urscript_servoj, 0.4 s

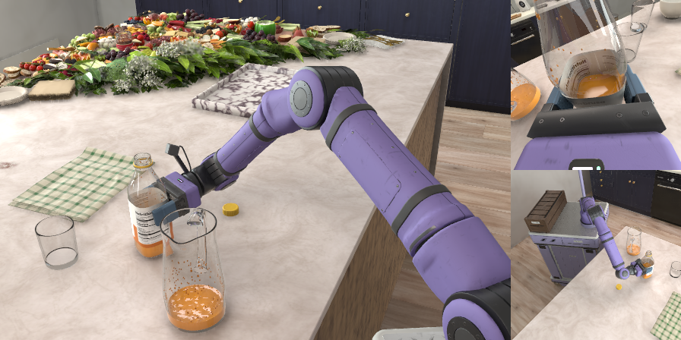R joints 66 63 13 75 73 80 44, 770 -599 105, 80 58 -14, 58 -81 0, 73. Camera 569 497 792, -2 -88 -48, -100 4 -2
servoj([1.1497, 1.1041, 0.2189, 1.3020, 1.2661, 1.3978, 0.7703])
rq_move(58)

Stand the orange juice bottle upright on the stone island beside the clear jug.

servoj([1.1502, 1.1027, 0.2185, 1.3039, 1.2659, 1.3982, 0.7711])
rq_move(1)
